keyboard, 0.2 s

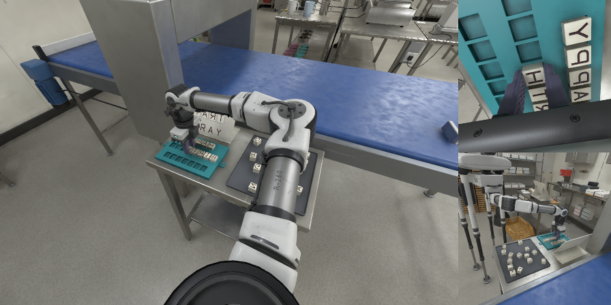R -155 530 538, -1 100 1, 43 0 90, 25. Base. Head 2 46. Camera 560, 0 72 70, 100 0 0

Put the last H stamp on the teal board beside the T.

> x25
